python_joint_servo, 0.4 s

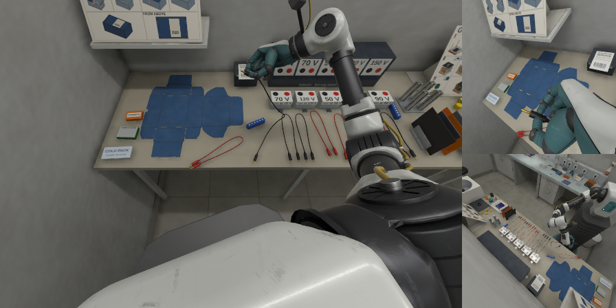R joints 28 43 86 -96 85 -150, 477 -233 336, -19 80 -57, 95 2 -30, 0, tips 18 35 107, 19 55 108, 7 45 61, -11 44 55, -22 43 50. Torso joints 428. Base. Head -20 60. Camera 48 -25 714, 47 -17 -87, -34 -94 0
arm.servo_j([0.487, 0.759, 1.502, -1.671, 1.492, -2.613])
arm.gripper.move(0.000)
arm.move_thumb(0.018, 0.035, 0.107)
arm.move_index(0.019, 0.055, 0.108)
arm.move_middle(0.007, 0.045, 0.061)
arm.move_ring(-0.011, 0.044, 0.055)
arm.move_little(-0.022, 0.043, 0.050)
torso.move(0.428)
base.move(0.000, 0.000, 0.000)
head.move(-0.350, 1.051)

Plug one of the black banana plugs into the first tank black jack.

arm.servo_j([0.487, 0.759, 1.504, -1.671, 1.493, -2.612])
arm.move_thumb(0.019, 0.048, 0.100)
arm.move_index(0.023, 0.040, 0.097)
arm.move_middle(0.006, 0.046, 0.062)
base.move(0.069, -0.025, 0.002)
